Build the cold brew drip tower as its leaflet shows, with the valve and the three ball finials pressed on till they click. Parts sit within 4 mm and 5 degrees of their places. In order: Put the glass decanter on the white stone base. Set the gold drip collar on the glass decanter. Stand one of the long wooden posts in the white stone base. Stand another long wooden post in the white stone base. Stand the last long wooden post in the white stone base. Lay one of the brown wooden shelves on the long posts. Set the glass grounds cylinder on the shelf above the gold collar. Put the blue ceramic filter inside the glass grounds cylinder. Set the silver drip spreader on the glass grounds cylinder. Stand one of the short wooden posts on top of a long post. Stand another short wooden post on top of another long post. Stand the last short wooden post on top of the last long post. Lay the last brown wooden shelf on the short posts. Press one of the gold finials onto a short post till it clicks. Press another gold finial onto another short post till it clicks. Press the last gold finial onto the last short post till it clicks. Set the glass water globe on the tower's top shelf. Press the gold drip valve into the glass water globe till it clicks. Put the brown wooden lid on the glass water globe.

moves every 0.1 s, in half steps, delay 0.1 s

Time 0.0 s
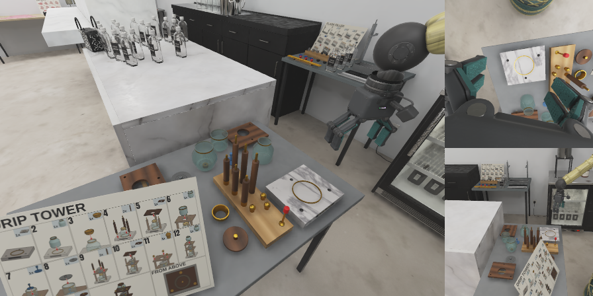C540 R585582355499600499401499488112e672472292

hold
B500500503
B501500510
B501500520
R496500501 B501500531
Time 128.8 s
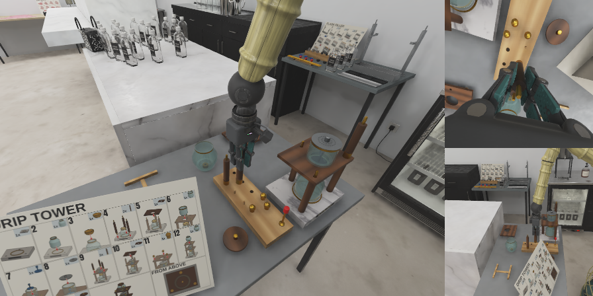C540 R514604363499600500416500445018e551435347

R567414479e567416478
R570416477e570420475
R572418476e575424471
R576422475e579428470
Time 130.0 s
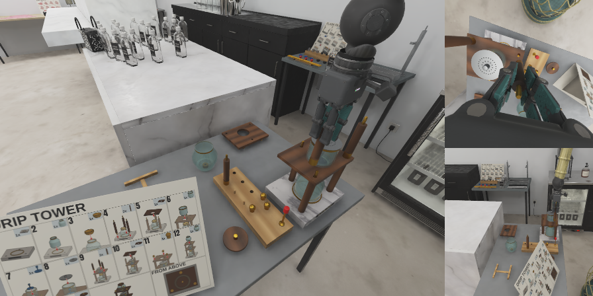C540 R560571348500600500416500446018e590397331

R501504498e492502500
hold
hold
hold
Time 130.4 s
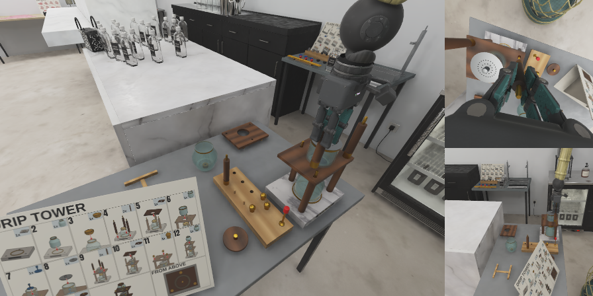C540 R560572348500600500416500446018e588398332

R501502498
R505504495
R507504494
R507504494
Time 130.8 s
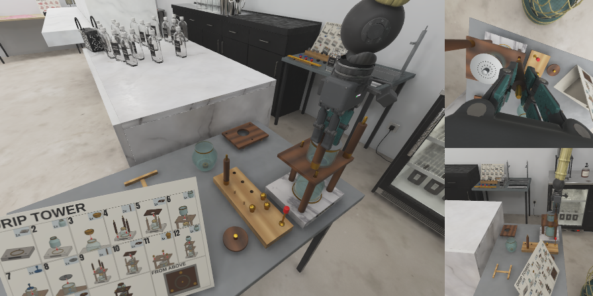C540 R561573347500600500416500446018e587398332

R507504494
R506504492
R506506492
R505508495
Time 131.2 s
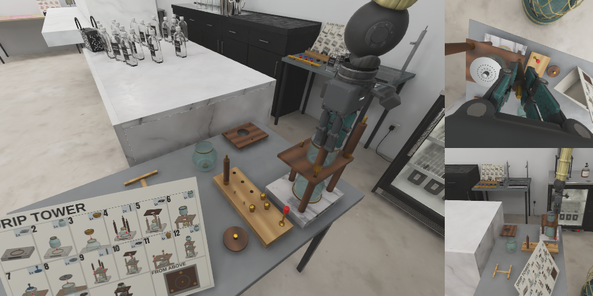C540 R563574346500600500416500446018e585399331

R501508498
R500510500
R500510500
R500510500
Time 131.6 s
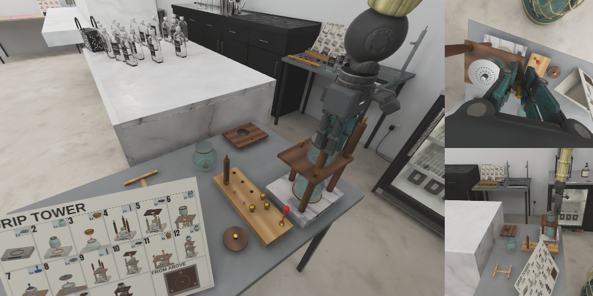C540 R563576345500600500416500446018e583400332

R500510498
R500510498
R500508500
R500508500
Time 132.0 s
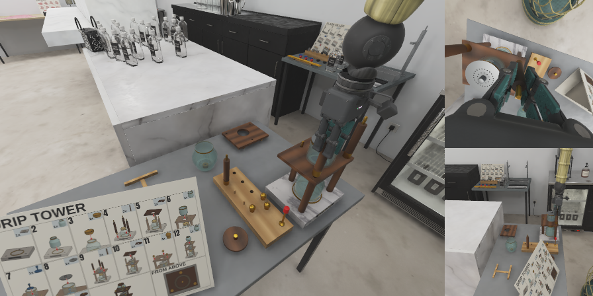C540 R563578346500600500416500446018e580402333

R500510498
R500510498
R500508500
R500500498
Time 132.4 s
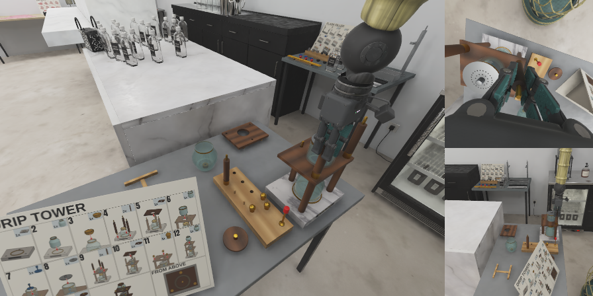C540 R563580345500600500416500446018e578404334

hold
R500500500
hold
hold
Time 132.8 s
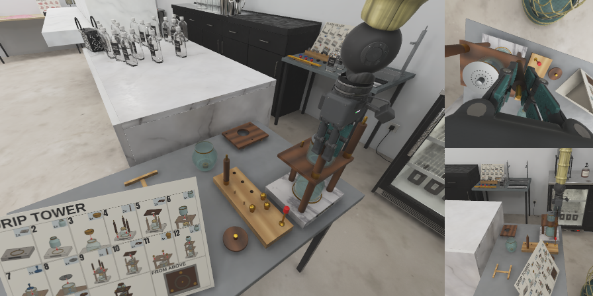C540 R563580345500600500416500446018e578404334

hold
R500500500500500500514
hold
hold
hold
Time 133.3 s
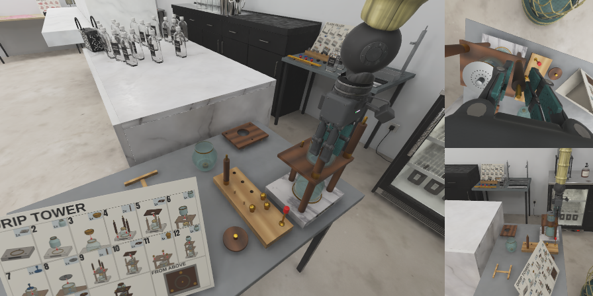C540 R563580346500600500416500446032e578404334

hold
hold
R500484500
R500466500
R501440498
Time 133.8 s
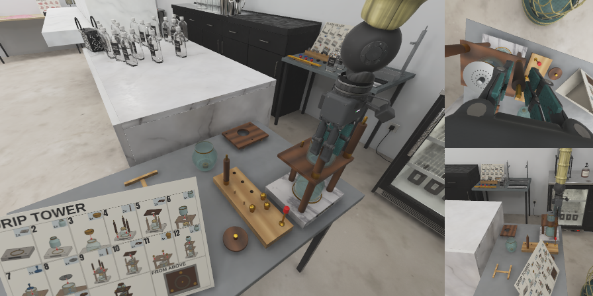C540 R563578346500600500416500446032e582401333

R501420498
R492416502
R480430509500500500503
R450458524500500498503
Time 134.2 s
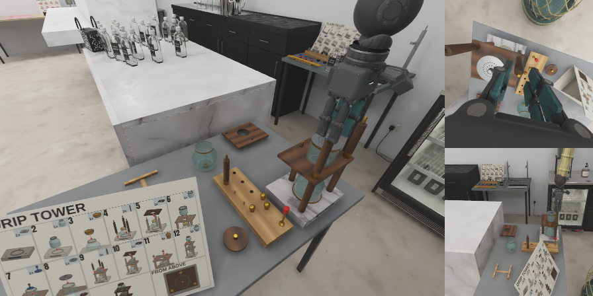C540 R562564346500600500416500445032e597392326

R423486537500500498503e488514519
R406514544e456532538
R408534543
R413548542
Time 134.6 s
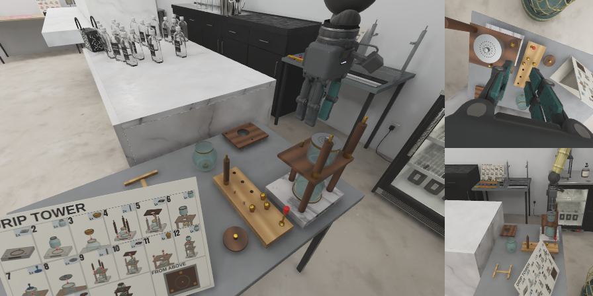C540 R548559353501600500416500445035e596394329

R415556539
R416560537
R419564538
R423568537e434570541
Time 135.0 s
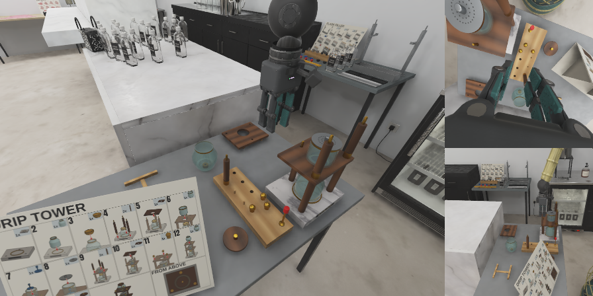C540 R529571362501600499416501446035e579406338

R424570535e438574540
R426572535
R430574534500498502500
R441572527
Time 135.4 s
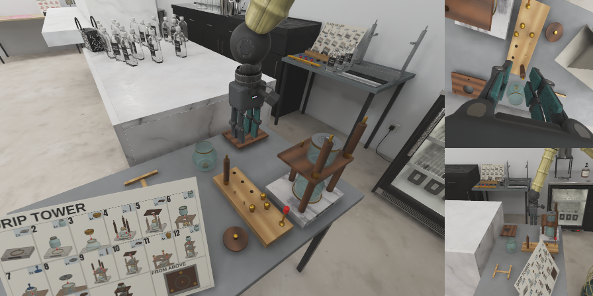C540 R513586371501600499416501446035e565423347

R456566521
R474552512
R489534505
R496516499
